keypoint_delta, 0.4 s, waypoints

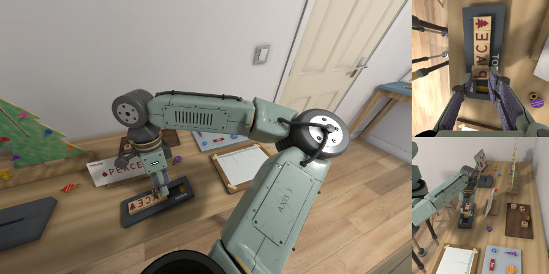R -131 380 235, 7 99 -14, -44 16 88, 31. Base. Camera 445, 0 63 78, 100 0 0

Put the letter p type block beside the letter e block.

R520502510497501504501499496 B500500500
